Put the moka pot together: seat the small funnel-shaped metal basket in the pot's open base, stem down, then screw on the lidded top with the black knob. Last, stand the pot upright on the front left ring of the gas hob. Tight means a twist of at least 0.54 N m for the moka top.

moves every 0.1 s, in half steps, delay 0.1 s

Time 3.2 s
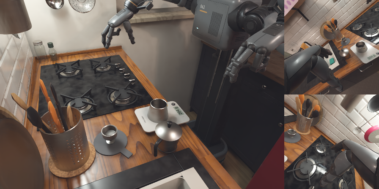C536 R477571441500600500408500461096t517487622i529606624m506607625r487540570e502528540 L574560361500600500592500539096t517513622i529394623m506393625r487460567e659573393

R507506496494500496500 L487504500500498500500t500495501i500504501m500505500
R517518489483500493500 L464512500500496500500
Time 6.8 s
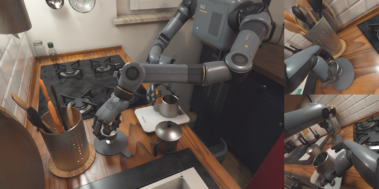C536 R528623407539541417410500457096t517487622i529606623m506607625r487540567e535607546 L473620360500600500571500571047t517486624i526423625m506424625r487460567e581573392

R513514473e532518470 Lt500504499i499506499m500500499
R506506486e522510482 Lt500499499i500502499m500503499
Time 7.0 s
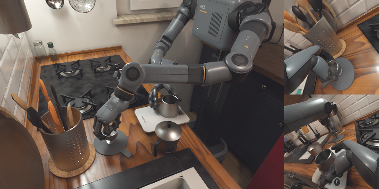C536 R530624404539541417410500457096t517487622i529606623m506607625r487540567e539609543 L473620360500600500571500571046t517486624i526424625m506424625r487460567e581574392

Lt500494499i500503499m500505499r500500497
Lt500489499i500503499m500506499
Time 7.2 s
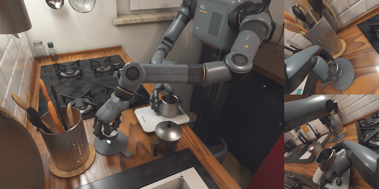C536 R530624403539541417409500458096t517487622i529606623m506607625r487540567e540610542 L473620360500600500571500571044t517487623i526426624m506425624r487460566e581573392

Lr500500497
Lt500490499i500505499m500508498r500500497
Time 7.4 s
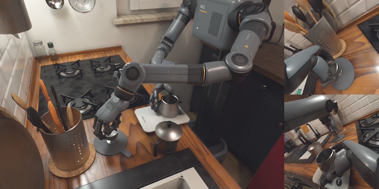C536 R530624404539541417409500458096t517487622i529606623m506607625r487540567e540610542 L473620360500600500571500571043t517485623i526427624m506425625r487460564e581573392

Li500505500r500500497
Rt500503501i500498501m500497500 L500496500500498500500r500500497
Rt500508502i499492501m500492500 L501476502500496500500r500500497
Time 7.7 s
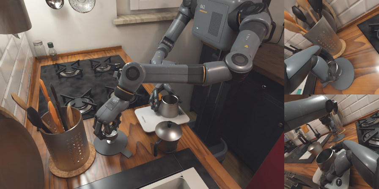C536 R530624404539541417409500458096t517487622i529606623m506607625r487540567e540610542 L473620360500600500571500571042t517486624i526428624m506426625r487460561e581573392

Rt500512502i499489501m500488500 L504448503498492501500
Rt500511501i499488500m500488500 L507416505498486501500t501489499r500499497
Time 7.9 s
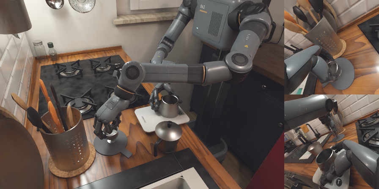C536 R530624403539541417409500458092t517492623i528600625m506602625r487540567e540610542 L473617360500600500569500572042t517486624i526428625m506426625r487460560e581572391

Rt500511500i499489500m500488500 L515396512500482500500
Rt500509499i500495500m500490500 L541406531502480499500e520476478
